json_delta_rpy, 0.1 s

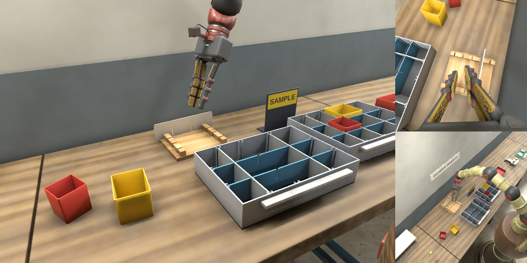R 721 -71 130, -8 45 -89, 99 15 -1, 18. Camera 143 322 369, 75 -50 -43, -57 -82 -5

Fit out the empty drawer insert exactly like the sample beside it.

{"arm": {"position": {"x": 12.9, "y": 4.3, "z": -2.1}, "rotation": {"roll": -0.4, "pitch": 0.1, "yaw": -3.4}}}
